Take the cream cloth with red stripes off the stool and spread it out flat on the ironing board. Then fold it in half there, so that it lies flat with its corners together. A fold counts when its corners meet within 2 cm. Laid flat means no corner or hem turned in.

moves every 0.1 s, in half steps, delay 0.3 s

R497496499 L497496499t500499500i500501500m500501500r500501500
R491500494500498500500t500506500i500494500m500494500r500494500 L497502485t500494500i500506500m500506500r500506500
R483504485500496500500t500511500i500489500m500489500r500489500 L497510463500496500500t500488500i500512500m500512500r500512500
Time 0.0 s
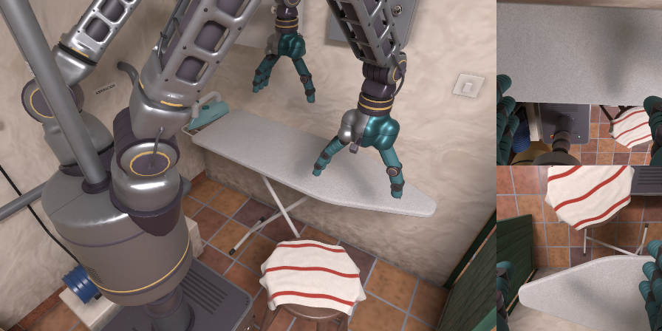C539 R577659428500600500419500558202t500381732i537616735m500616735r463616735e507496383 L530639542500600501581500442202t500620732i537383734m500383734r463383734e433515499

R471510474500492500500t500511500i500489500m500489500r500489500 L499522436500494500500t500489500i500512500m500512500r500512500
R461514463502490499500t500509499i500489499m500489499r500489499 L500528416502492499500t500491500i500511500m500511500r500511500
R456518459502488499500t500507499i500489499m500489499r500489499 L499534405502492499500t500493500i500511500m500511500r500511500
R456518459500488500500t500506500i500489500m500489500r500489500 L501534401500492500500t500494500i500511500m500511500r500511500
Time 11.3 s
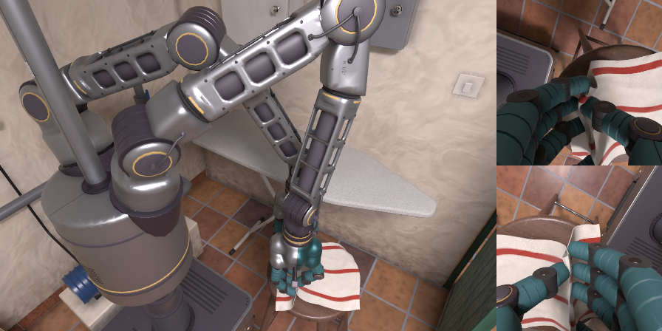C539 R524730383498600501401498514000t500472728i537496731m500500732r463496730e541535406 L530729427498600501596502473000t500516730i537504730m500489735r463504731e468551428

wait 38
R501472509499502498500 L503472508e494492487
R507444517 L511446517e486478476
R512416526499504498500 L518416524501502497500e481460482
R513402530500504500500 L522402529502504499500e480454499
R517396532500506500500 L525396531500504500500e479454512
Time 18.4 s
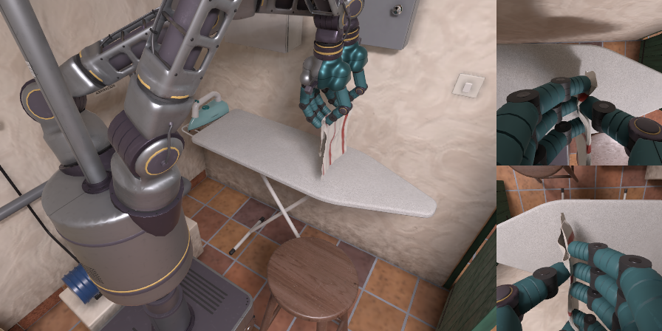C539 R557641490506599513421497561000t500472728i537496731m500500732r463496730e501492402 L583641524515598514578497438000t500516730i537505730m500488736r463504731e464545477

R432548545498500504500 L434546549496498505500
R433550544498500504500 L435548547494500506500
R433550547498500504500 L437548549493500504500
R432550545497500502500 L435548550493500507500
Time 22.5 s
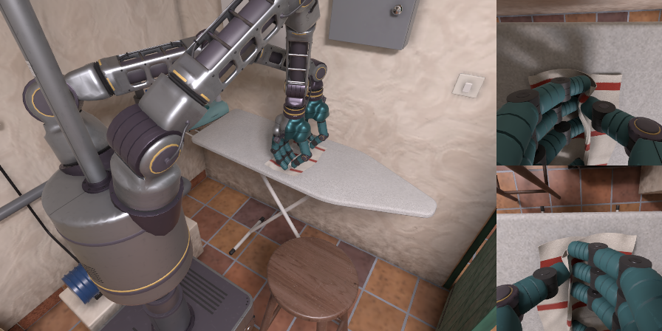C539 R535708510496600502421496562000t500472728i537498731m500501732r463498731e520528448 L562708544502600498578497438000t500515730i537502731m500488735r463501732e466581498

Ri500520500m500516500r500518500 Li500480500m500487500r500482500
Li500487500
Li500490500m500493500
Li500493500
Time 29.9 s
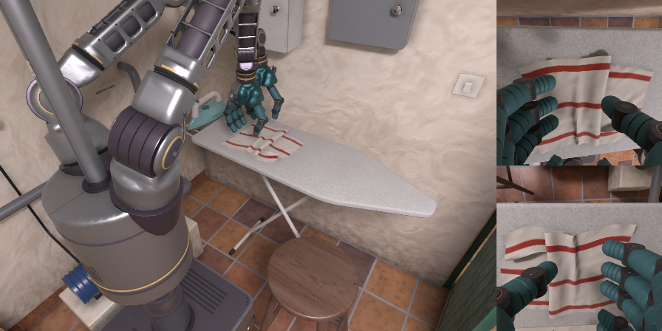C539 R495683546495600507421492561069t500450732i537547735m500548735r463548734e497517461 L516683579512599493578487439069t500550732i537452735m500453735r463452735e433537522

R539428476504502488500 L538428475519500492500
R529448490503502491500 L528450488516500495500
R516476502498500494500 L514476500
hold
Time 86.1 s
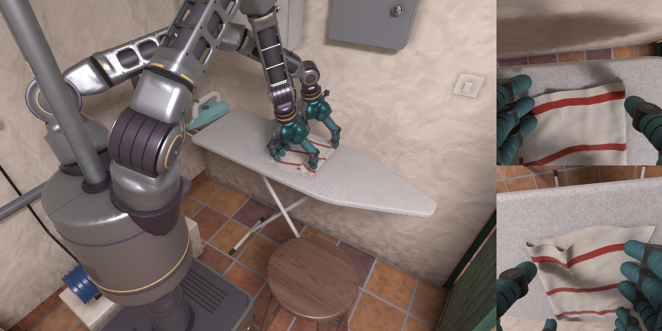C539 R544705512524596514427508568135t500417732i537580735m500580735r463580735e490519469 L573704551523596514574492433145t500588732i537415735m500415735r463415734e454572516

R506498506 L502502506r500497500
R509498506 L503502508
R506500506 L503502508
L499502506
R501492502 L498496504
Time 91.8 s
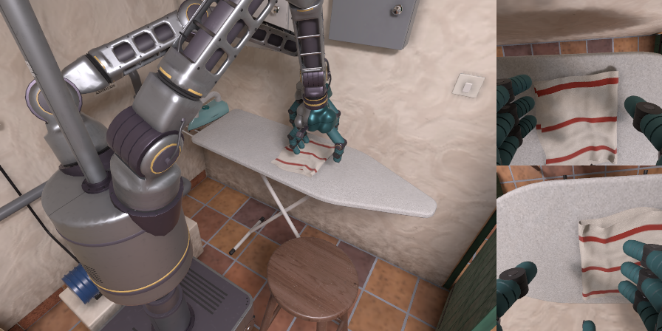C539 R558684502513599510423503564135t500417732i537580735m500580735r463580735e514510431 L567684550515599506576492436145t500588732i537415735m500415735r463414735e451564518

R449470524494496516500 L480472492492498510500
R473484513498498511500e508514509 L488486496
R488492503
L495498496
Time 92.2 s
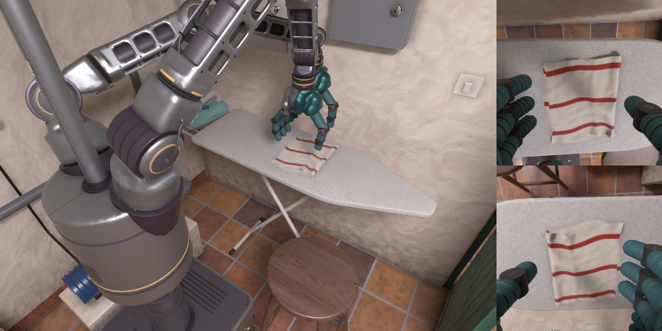C539 R542675510500600504421497562134t500417732i537580735m500580735r463580735e514510431 L562675548506600498579494438145t500588732i537415735m500415735r463414735e452565516

hold
hold
hold
R497496499
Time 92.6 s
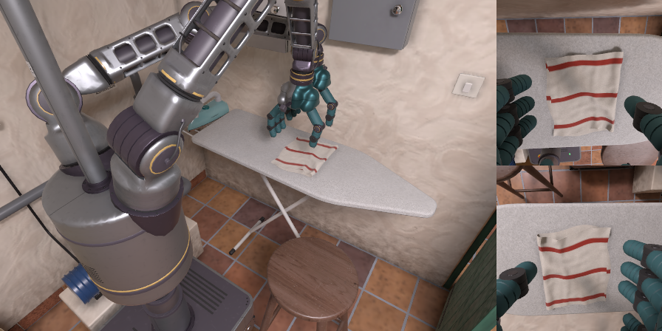C539 R540674511496600503421495561134t500417732i537580735m500580735r463580735e514510431 L561674548504600497579495439145t500588732i537415735m500415735r463414735e452566516

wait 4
L496496501
hold
L494496499
hold
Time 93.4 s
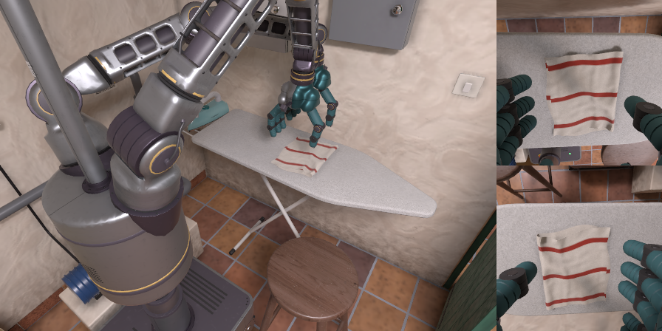C539 R540674511496600503421495561134t500417732i537580735m500580735r463580735e514510431 L561674548504600497579495439145t500588732i537415735m500415735r463414735e453566516

hold
hold
hold
hold
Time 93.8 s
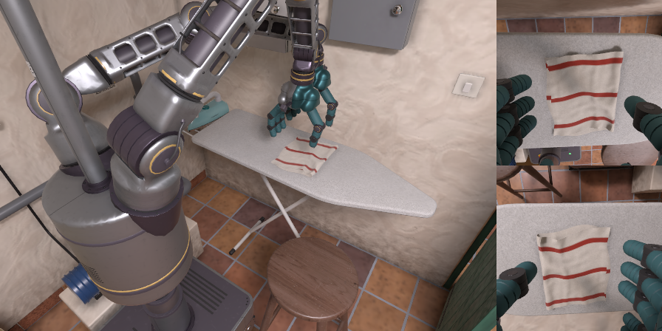C539 R540674511496600503421495561134t500417732i537580735m500580735r463580735e514510431 L561674548504600497579495439145t500588732i537415735m500415735r463414735e452566516

hold
hold
hold
hold
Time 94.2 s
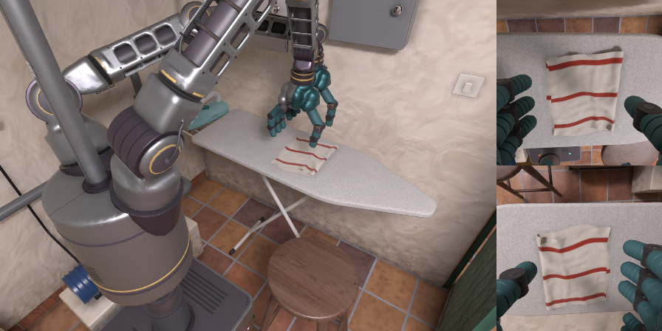C539 R540674511496600503421495561134t500417732i537580735m500580735r463580735e514510431 L561674548504600497579495439145t500588732i537415735m500415735r463414735e452566516

done
